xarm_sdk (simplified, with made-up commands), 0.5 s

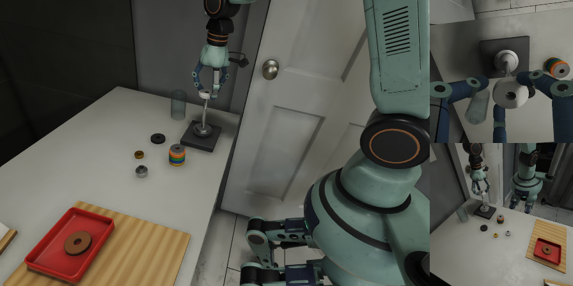R 417 -190 189, 1 0 -100, 59 81 0, 46, tips 0 -28 144, 30 14 145, -30 13 145. Base. Camera 283 487 521, 11 -78 -62, -96 -23 13
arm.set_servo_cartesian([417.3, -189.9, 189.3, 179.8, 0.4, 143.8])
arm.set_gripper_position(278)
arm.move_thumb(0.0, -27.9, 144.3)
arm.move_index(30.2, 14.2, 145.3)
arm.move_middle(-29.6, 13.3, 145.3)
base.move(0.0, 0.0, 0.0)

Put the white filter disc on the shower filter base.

arm.set_servo_cartesian([417.3, -189.7, 144.3, 179.8, 0.4, 143.8])
arm.set_gripper_position(190)
arm.move_thumb(0.0, -27.7, 144.2)
arm.move_index(20.7, 12.2, 142.9)
arm.move_middle(-20.6, 11.8, 142.7)
base.move(-0.2, 0.0, 0.0)
